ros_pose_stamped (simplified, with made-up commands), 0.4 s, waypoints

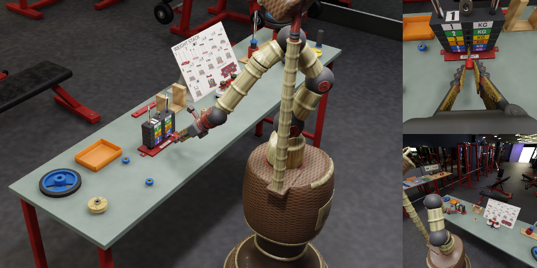R 452 196 78, 71 -5 -71, -7 -100 0, 21. Base. Camera -687 1802 1463, 44 -69 -57, -84 -54 1
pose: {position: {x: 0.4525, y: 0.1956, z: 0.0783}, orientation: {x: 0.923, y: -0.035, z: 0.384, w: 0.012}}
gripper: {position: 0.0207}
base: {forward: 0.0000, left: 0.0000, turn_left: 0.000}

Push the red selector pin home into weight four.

pose: {position: {x: 0.4641, y: 0.1960, z: 0.0783}, orientation: {x: 0.922, y: -0.037, z: 0.385, w: 0.010}}
gripper: {position: 0.0117}
base: {forward: 0.0004, left: -0.0003, turn_left: 0.000}
